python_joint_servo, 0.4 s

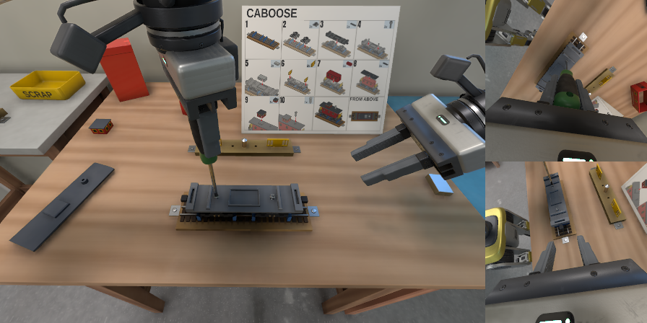R joints 20 57 -1 124 -73 92 -41, 339 -202 132, 3 71 -71, 100 -5 0, 43. L joints 104 25 -76 113 -71 102 -152, 328 48 202, 1 -2 -100, 90 44 0, 32. Torso joints 455. Base. Head 0 48. Camera 118 0 387, 67 0 -74, 0 -100 0
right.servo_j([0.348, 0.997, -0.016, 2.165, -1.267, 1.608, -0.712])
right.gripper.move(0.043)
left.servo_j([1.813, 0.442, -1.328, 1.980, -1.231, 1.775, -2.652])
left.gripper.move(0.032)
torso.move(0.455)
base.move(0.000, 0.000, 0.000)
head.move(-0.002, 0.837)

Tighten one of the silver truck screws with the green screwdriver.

right.servo_j([0.348, 0.997, -0.015, 2.165, -1.266, 1.609, -0.712])
left.servo_j([1.837, 0.434, -1.333, 1.968, -1.213, 1.786, -2.551])
left.gripper.move(0.022)
